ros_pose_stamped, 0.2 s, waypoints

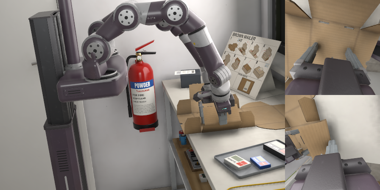R 496 -183 69, 11 37 -92, 0 -93 -37, 0. L 499 -32 18, 0 -29 -96, -100 0 0, 94. Base. Camera 160 -1659 676, 2 95 -30, 99 -6 -10
right_pose: {position: {x: 0.4965, y: -0.1831, z: 0.0692}, orientation: {x: -0.981, y: 0.011, z: -0.053, w: 0.188}}
right_gripper: {position: 0.0000}
left_pose: {position: {x: 0.4989, y: -0.0324, z: 0.0182}, orientation: {x: 0.701, y: -0.698, z: 0.106, w: 0.105}}
left_gripper: {position: 0.0939}
base: {forward: 0.0000, left: 0.0000, turn_left: 0.000}

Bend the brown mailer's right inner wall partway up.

right_pose: {position: {x: 0.4964, y: -0.1577, z: 0.0751}, orientation: {x: -0.976, y: 0.011, z: -0.055, w: 0.208}}
right_gripper: {position: 0.0050}
left_pose: {position: {x: 0.4971, y: -0.0327, z: 0.0057}, orientation: {x: 0.700, y: -0.699, z: 0.109, w: 0.103}}
left_gripper: {position: 0.0940}
